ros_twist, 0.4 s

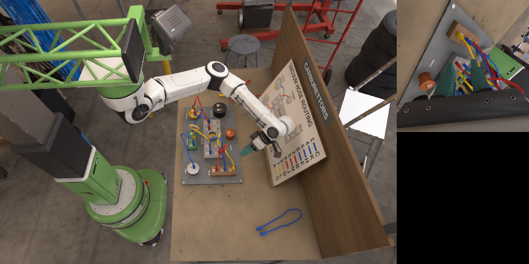R 749 10 176, -59 -5 -80, -54 -72 44, 30. Base. Camera 591 -494 1125, -5 55 -84, 100 0 -7

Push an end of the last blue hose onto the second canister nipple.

twist: {linear: {x: 0.031, y: -0.111, z: 0.003}, angular: {x: -0.44, y: -0.09, z: -0.54}}
gripper: {position: 0.030}
cmd_vel: {linear: {x: 0.000, y: 0.000}, angular: {z: 0.000}}
